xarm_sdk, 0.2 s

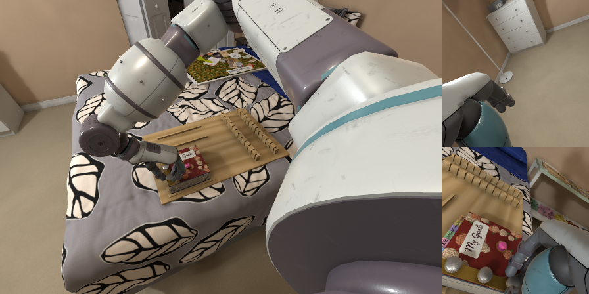R 550 -329 773, -1 -1 -100, -74 -68 1, 12, tips 22 40 153, 34 73 154, 9 72 154. L 789 338 1074, 0 0 -100, -100 0 0, 119, tips 22 14 152, 30 -130 154, 6 -130 154. Base. Head -60 45. Camera 201 -70 1303, 35 -61 -71, -87 -50 0
right.set_servo_cartesian([549.6, -328.5, 773.4, 179.3, 0.1, -47.4])
right.set_gripper_position(87)
right.move_thumb(21.6, 39.9, 152.9)
right.move_index(34.2, 72.9, 154.5)
right.move_middle(8.8, 72.2, 154.1)
left.set_servo_cartesian([788.5, 338.0, 1074.0, 180.0, 0.0, -90.0])
left.set_gripper_position(850)
left.move_thumb(21.5, 13.7, 151.9)
left.move_index(29.9, -129.6, 153.6)
left.move_middle(5.8, -130.1, 154.5)
base.move(0.0, 0.0, 0.0)
head.move(-60.1, 44.9)

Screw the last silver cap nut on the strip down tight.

right.set_servo_cartesian([550.3, -328.9, 773.3, 179.3, 0.1, -47.4])
right.set_gripper_position(0)
right.move_thumb(22.5, 49.4, 150.8)
right.move_index(33.4, 68.4, 153.0)
right.move_middle(8.8, 67.1, 152.2)
left.set_servo_cartesian([788.5, 338.3, 1074.2, 180.0, 0.0, -90.0])
base.move(-0.1, -0.1, 0.0)
head.move(-59.9, 45.0)
